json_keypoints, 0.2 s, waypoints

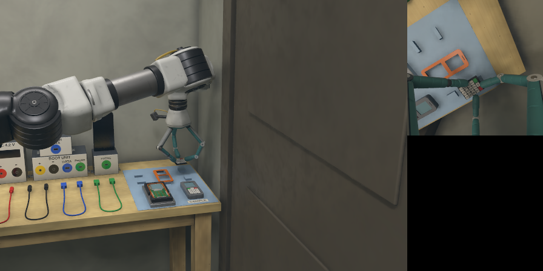R 545 -626 822, 6 -4 -100, 51 -86 6, 30, tips 0 -22 167, 16 9 166, -19 13 168. Base. Camera -1049 -265 1407, 92 -26 -28, -27 -96 1
{"arm": {"points": [537.8, -622.1, 941.7, 532.4, -605.0, 820.5, 557.8, -647.7, 823.5], "thumb": [0.0, -22.4, 167.1], "index": [15.8, 9.5, 165.8], "middle": [-19.1, 13.0, 167.5]}, "base": [0.0, 0.0, 0.000]}

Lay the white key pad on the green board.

{"arm": {"points": [502.0, -604.1, 944.1, 499.5, -592.6, 823.4, 517.6, -622.9, 825.3], "thumb": [0.0, -18.8, 165.5], "index": [16.4, 9.5, 165.7], "middle": [-15.7, 8.4, 165.8]}, "base": [0.1, 0.0, 0.000]}
